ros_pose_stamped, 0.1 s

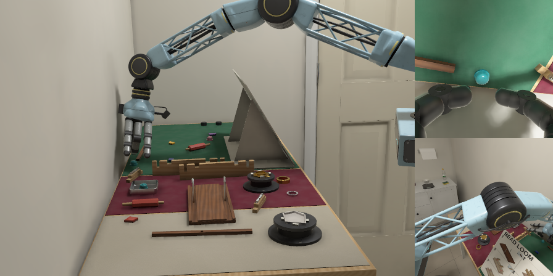R 969 112 42, 10 23 -97, -54 83 14, 28, tips 0 -27 158, 30 125 157, 0 24 160, -30 125 157. Base. Camera 225 1454 468, 33 -91 -25, -94 -33 -4
pose: {position: {x: 0.9692, y: 0.1121, z: 0.0420}, orientation: {x: -0.273, y: 0.953, z: 0.098, w: 0.082}}
gripper: {position: 0.0277}
thumb: {thumb_x: 0.0000, thumb_y: -0.0268, thumb_z: 0.1583}
index: {index_x: 0.0303, index_y: 0.1247, index_z: 0.1567}
middle: {middle_x: 0.0000, middle_y: 0.0242, middle_z: 0.1604}
ring: {ring_x: -0.0303, ring_y: 0.1250, ring_z: 0.1566}
base: {forward: 0.0000, left: 0.0000, turn_left: 0.000}

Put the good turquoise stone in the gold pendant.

pose: {position: {x: 0.9694, y: 0.1148, z: 0.0242}, orientation: {x: -0.274, y: 0.954, z: 0.092, w: 0.083}}
gripper: {position: 0.0278}
thumb: {thumb_x: 0.0000, thumb_y: -0.0272, thumb_z: 0.1584}
index: {index_x: 0.0303, index_y: 0.1248, index_z: 0.1566}
middle: {middle_x: 0.0000, middle_y: 0.0242, middle_z: 0.1603}
base: {forward: 0.0001, left: 0.0000, turn_left: 0.000}
